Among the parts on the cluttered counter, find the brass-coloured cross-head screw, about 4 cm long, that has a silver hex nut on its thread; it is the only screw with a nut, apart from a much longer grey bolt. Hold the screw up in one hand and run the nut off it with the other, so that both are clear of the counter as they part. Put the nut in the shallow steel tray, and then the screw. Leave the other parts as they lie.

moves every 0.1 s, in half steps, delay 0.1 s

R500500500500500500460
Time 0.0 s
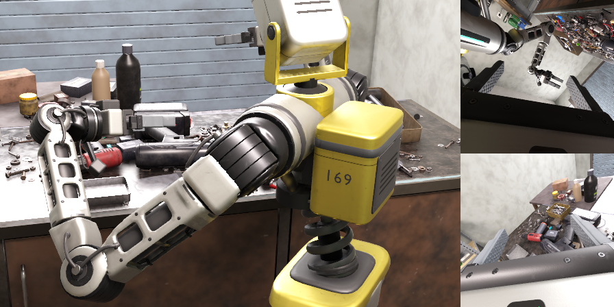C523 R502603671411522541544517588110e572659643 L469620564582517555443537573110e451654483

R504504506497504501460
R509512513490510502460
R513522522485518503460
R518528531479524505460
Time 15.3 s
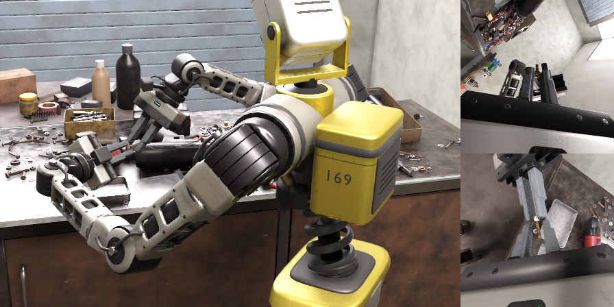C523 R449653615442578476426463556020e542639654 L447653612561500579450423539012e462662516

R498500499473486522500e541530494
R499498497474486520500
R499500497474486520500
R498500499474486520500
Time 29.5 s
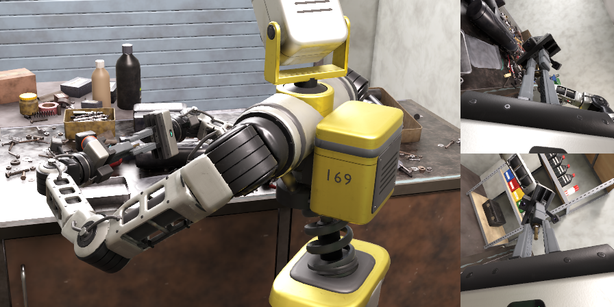C523 R447652612439500421477404517017e548667633 L447653612561500580546419465012e451654507

R500502500495500493500 L500498500505500507500
R500500500471500460500 L500498500530500538500
R500500500445500427500 L500500500557500574500
R499500502431500411500 L500502500568500591500
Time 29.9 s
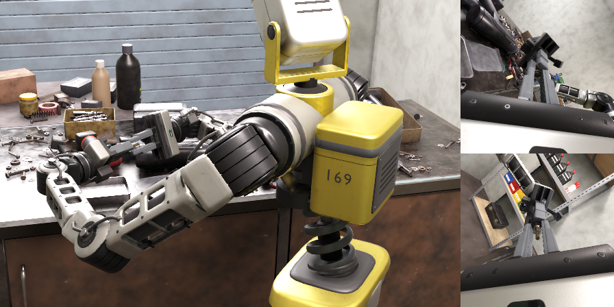C523 R447652612439500421466409526017e548666634 L447652612561500580555428458012e452654507

R500500500428500407500 L498500499571500595500
R500500500427500405500 L499500502571500594500e515514514
R500500500427500405500 L500500500571500594500
R499500502429500405500 L500500500571500595500
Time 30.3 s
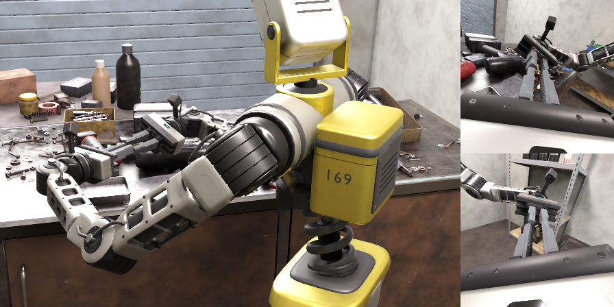C523 R447653612439500421422483560017e550662639 L447653612561500580579515440012e455658510

R500500500428500407500 L500498500573500595500
R500500500428500407500 L500500500573500594500
R500500500429500405500 L500502500572500593500
R500500500429500406500 L500500500571500594500
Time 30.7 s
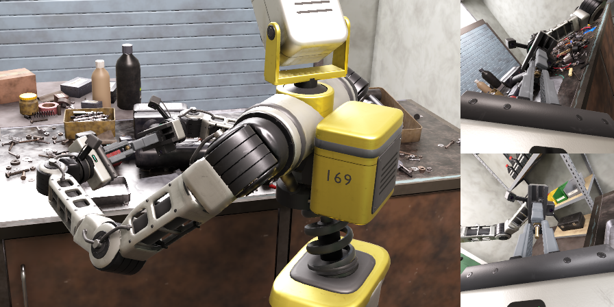C523 R447653612439500421434555550017e551659643 L447652612561500580548580463012e457659511

R500500500427500405500 L500498500573500595500
R500498500427500406500 L500500500573500595500e513508514
R502500501429500406500 L500500500571500594500
R502500501429500406500 L502500501571500594500
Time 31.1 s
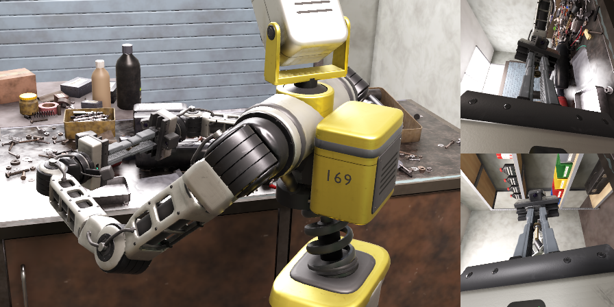C523 R447652612439499421500600500017e553652649 L447652612561500580474594520012e460661513

R500500500428500407500 L500500500573500594500
R500500500428500407500 L500500500573500594500
R500500500429500405500 L500500500571500595500
R500500500429500406500 L500500500571500594500
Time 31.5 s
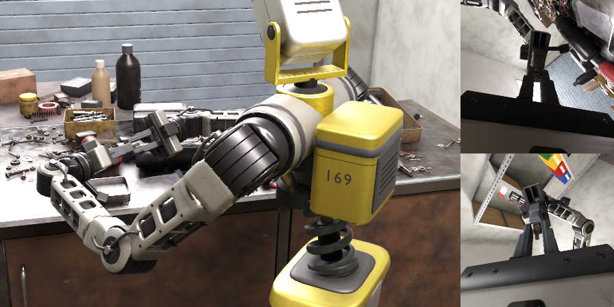C523 R447652612439500421560565453017e553647653 L447652612560500580426536557012e461661514

R500500500428498407500 L500500500571500595500
R500500500428500407500 L500500500573500595500e510504512
R500500500429500406500 L500500500573500595500
R500500500427500405500 L502500501571502594500
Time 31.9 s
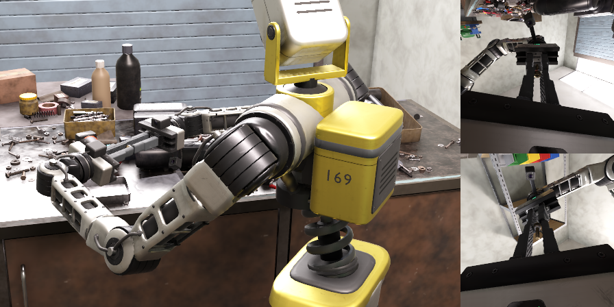C523 R447653612439500421578483440017e552641656 L447652612560500580431451553012e463662516

R500500500433500412483 L500500500567500588500
R500500500458500445500 L499498502543500556500
R500500500483500480500 L500500500516500522500
hold
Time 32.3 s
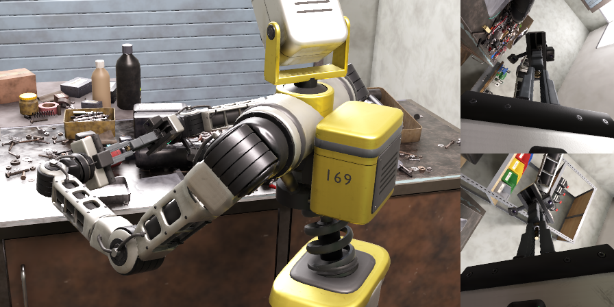C523 R447652612439500421555429457009e552637657 L447653612561500580466409525012e463662517

R500500500505498507500 L500500500495500493500
R500500500532500539500 L500500500471500460500
R500500500557500574500 L500500500445500427500e498500499
R500500500568500591500 L500500500432500409500
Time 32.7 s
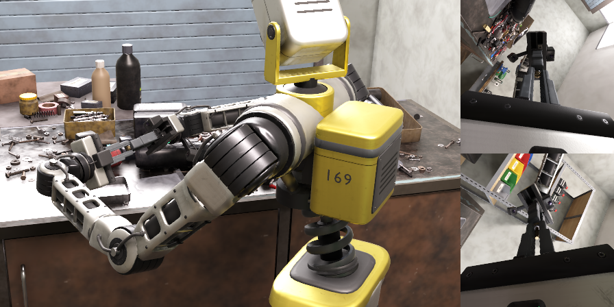C523 R447652612439500421562438452009e552638657 L447653612561500580458415532012e463662517

R500500500572500593500 L500500500429500406500
R500500500573500594500 L500500500427500405500
R500500500571500594500 L500500500427500405500
R500502500571500594500 L500500500427500406500e495498497
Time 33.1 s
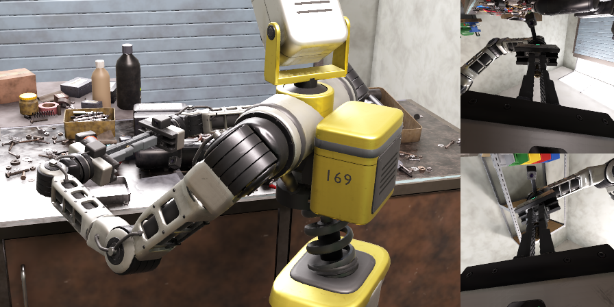C523 R447652612439500421578519440009e552644654 L447652612560500580421484560012e462662515

R500500500571500595500 L500500500429502405500
R500500500573500595500 L501498498429500406500
R500500500572500593500 L500500500427500405500
R500500500572500593500 L500500500429500406500
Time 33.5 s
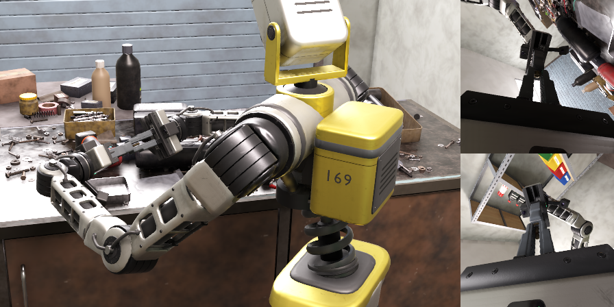C523 R447652612439500420531592476009e553651650 L447653612560500580446574541012e460661514

R500500500571500594500 L500500500428502407500
R500500500571500595500 L501500498427502406500
R500500500571500594500 L500500500427500405500e494496495
R500500500573500595500 L500500500429500406500
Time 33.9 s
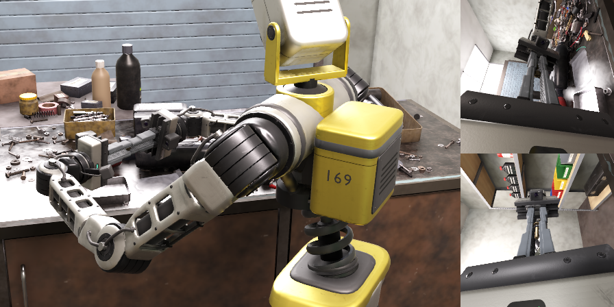C523 R447652613439500421472594521009e552655646 L447652612561500579501600499012e458660512

R500500500571500595500 L500500500429500405500
R500500500571500595500 L500500500427500406500
R500498500571500594500 L500500500427500406500
R500498500571500594500 L500500500429500406500
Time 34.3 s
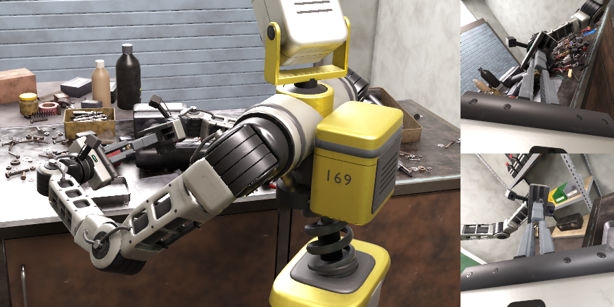C523 R448653613439500421425533557009e551660641 L447652612561500580562563453012e456658510

R498500499571500595500 L500502500429500405500
R498500499571500594500 L498502499427500406500e492492494
R500498500571502594500 L500502500427500406500
R500498500571502594500 L500500500429500406500
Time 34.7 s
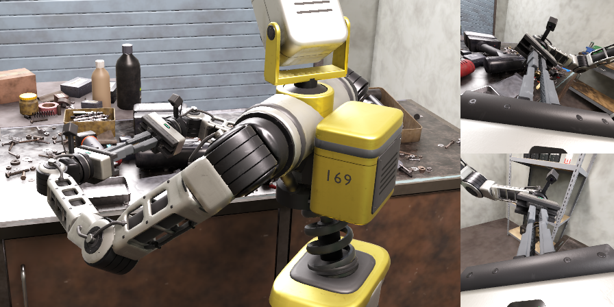C523 R447653613440500420431449552009e549664637 L447652612561500579578481440012e454656509

R500498500567500588500 L500500500433500412500
R500500500542500558500 L500502500457500444500
R500500500516500522500 L500502500
L500500500497500496500
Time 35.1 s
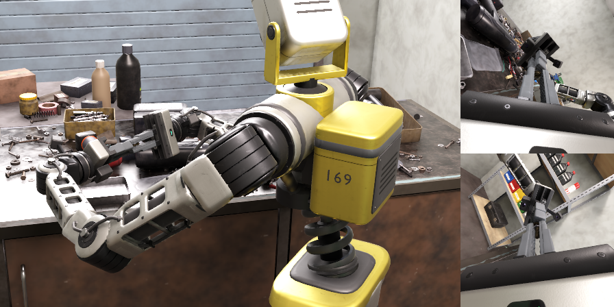C523 R448653613439500421476405518009e548667633 L447652612561500579548420463012e452654507

hold
hold
R500500500500500500510
R500500500500500500508
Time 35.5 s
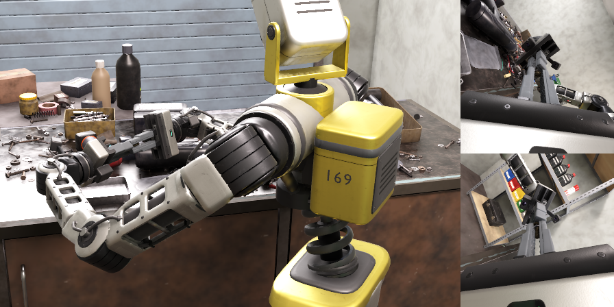C523 R447652613439500421478404517009e548667633 L447652612561500579546419464012e452654507

hold
L500500500
R500500500494500495500 L500500500505500507500
R500500500470500462500 L500500500529500540500
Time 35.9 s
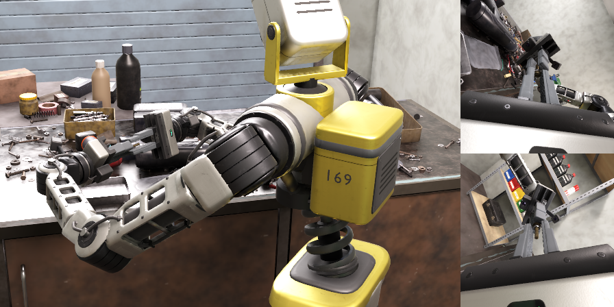C523 R447652613439500421478404517017e548667633 L447652612561500579547419464012e452654507

R501500498445500427500 L500500500557500574500
R500500500432500409500 L500500500569500589500
R500500500429500405500 L500500500572500593500
R500500500427500405500 L500500500571500594500
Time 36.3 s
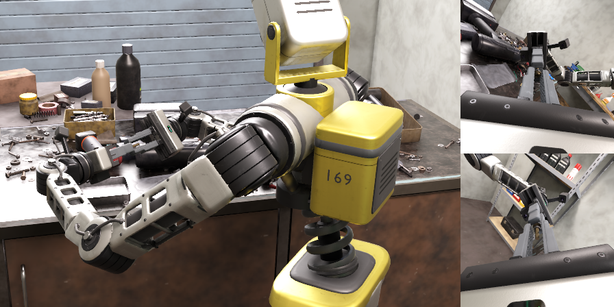C523 R448652613439500421441433545017e549665636 L447653612561500579574463444012e453656508

R500500500427500406500 L500500500571500594500e517514511
R500500500428500407500 L500500500573500595500
R501500503429500406500 L502500501573500595500
R501500503429500405500 L500500500572500593500
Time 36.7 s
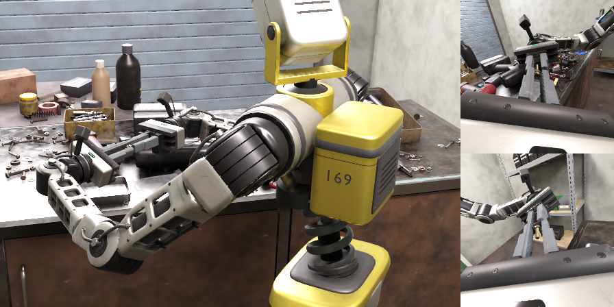C523 R447652613439500421423525559017e551660642 L447653612561500579565557450012e457659511

R500500500428500407500 L500500500572500593500
R500500500428500407500 L500500500573500595500
R500500500429500406500 L500500500573500595500
R500500500429500406500 L500498500573500594500
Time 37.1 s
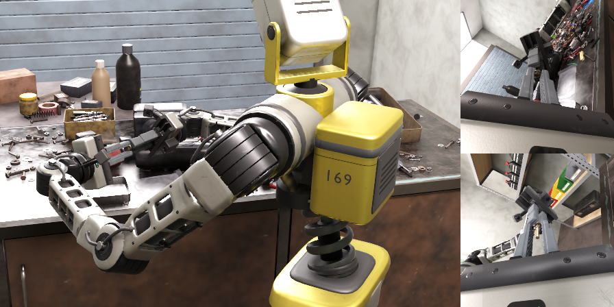C523 R448653613439500421465590526017e552655646 L447653612561500579507600494012e458660512

R500500500427500405500 L500500500571500594500
R502500501427500405500 L500500500571500594500e512508511
R502500501428500407500 L500500500573500595500
R500500500428500407500 L501500503573500594500
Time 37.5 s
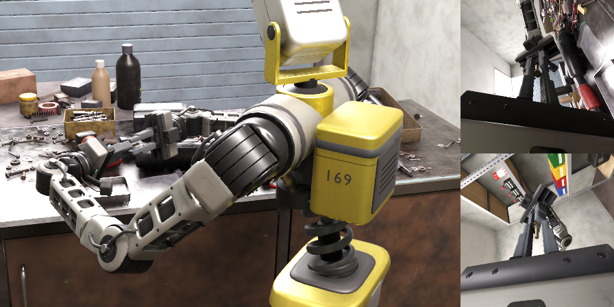C523 R448652613439500421525595481017e553651650 L447652612561501579451579537012e460661514

R500500500429500405500 L500500500572500593500
R500500500429500406500 L500502500571500594500
R500500500428500407500 L500500500573500595500
R500500500428500407500 L500500500573500595500
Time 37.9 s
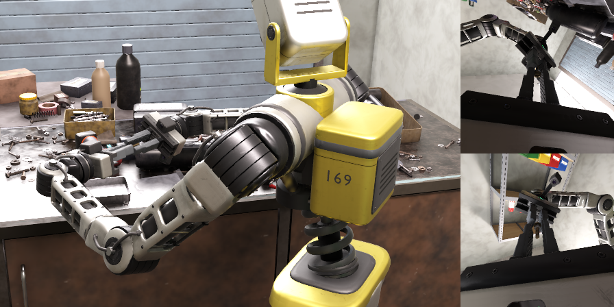C523 R448653613439500421573537443017e553645654 L447653612561500580420503561012e462662515

R500500500429498406500 L500500500571500594500
R500500500428498407500 L500500500571500594500e510502512
R500500500433500412483 L500500500567500588500
R501500503457500444500 L502500501543500556500
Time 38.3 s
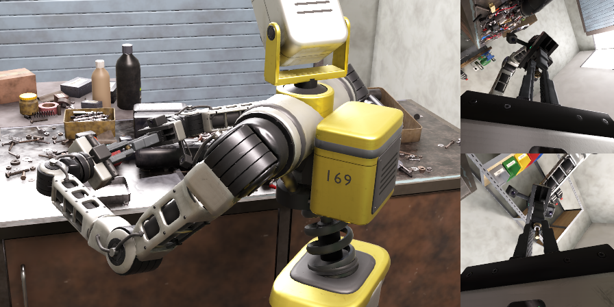C523 R448653613439500421566444450017e552638657 L447653612560500580454419535012e464662517

L500500500516502522500
R500500500499500497500
R500500500506500505500 L498500499495500493500
R500500500530500538500 L501500498471500460500
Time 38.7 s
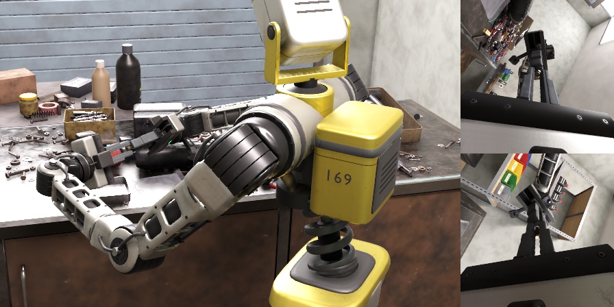C523 R448652613439500421555428457009e552637657 L447653612561500579468409525012e464662517

R500500500557500574500 L501500498443500426500
R500500500568500591500 L500500500431500411500
R500500500571500594500 L500500500428500407500
R500500500571500594500 L500500500429500406500e497500496
